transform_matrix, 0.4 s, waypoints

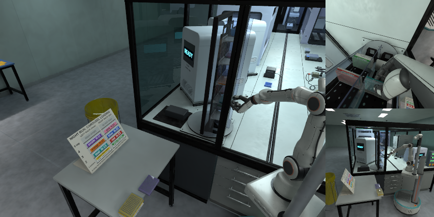R 697 -107 356, 98 21 -5, -4 -3 -100, 10, tips 22 49 176, 33 80 178, 8 81 177, -14 61 79, -31 60 72. Base. Camera -278 898 1094, 78 -34 -53, -40 -92 -1
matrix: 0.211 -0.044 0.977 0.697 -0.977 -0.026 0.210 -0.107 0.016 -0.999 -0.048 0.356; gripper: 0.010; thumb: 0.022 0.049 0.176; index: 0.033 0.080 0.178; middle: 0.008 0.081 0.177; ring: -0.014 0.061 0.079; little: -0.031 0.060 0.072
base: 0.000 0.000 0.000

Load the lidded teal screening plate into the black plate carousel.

matrix: 0.213 -0.040 0.976 0.698 -0.977 -0.024 0.212 -0.109 0.015 -0.999 -0.044 0.356; gripper: 0.000; thumb: 0.026 0.071 0.169; index: 0.031 0.066 0.173; middle: 0.008 0.072 0.173; ring: -0.015 0.061 0.080; little: -0.030 0.059 0.073
